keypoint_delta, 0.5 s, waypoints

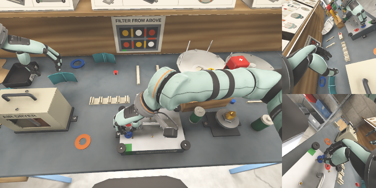R -36 404 161, 0 100 -1, -100 0 -5, 9, tips 13 29 104, 21 50 105, 6 50 105. L -277 296 304, 0 100 0, -87 0 -49, 40, tips 13 -13 104, 20 -65 105, 5 -66 106. Base. Head -3 46. Camera 1347, 1 81 59, 100 -1 0

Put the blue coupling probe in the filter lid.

R500511501491500498508500499t502512496i499493498m500495498 L500500500504500503497500498t500500500i500500500m500500499
